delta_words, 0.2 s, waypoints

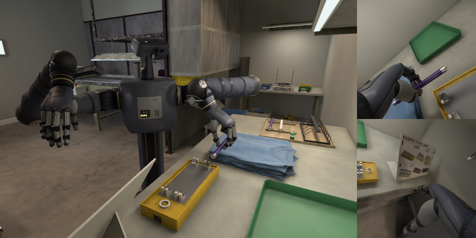R -316 212 556, 0 100 0, 19 0 -98, 96, tips 15 -12 123, 21 106 124, 4 106 125, -13 107 122, -28 104 102. L 151 315 690, 0 100 1, -87 0 50, 11, tips 15 -35 124, 24 -60 125, 6 -60 125, -10 -43 56, -22 -42 51. Base. Camera 444, -1 30 95, 100 2 0

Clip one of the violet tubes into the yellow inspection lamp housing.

R right 0 tipaway 0 L left 39 down 9 near 36 tipaway 0 close 11t502484495i499507497m500509496r500500500l501500500
